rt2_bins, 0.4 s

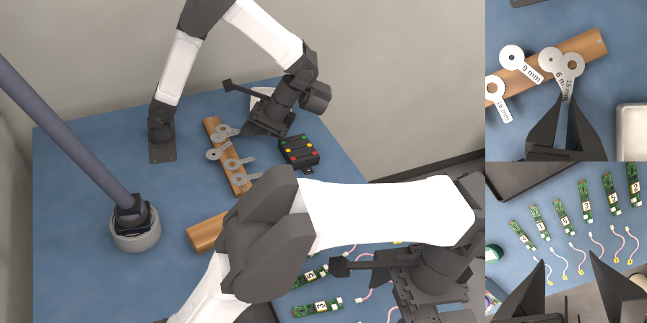R 397 -293 121, -1 2 -100, 3 100 2, 75. L 271 257 27, -38 10 -92, 42 91 -8, 14. Camera 138 -543 740, 11 69 -71, 99 -16 0

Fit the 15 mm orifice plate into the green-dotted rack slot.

0 128 128 128 128 128 128 0 128 127 129 126 127 127 241
